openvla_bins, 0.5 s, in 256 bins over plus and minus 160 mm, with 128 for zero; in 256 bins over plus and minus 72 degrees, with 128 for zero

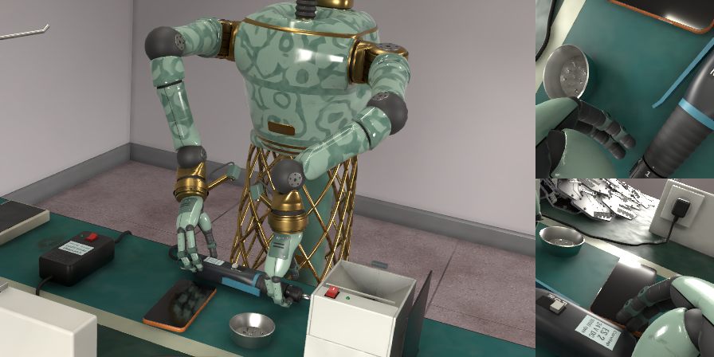R -113 144 1311, 34 93 12, -40 25 -88, 48, tips 13 9 104, 18 70 105, 3 69 105. L 36 183 1237, 30 66 69, 39 -75 54, 35, tips 13 -16 104, 18 -63 105, 4 -63 105. Camera 628, 9 -94 -34

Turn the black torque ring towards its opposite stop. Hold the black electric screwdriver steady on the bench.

132 138 129 128 127 128 150 128 128 128 128 128 128 128 128 128 131 134 135 129 128 127 110 128 128 128 128 128 128 128 128 128
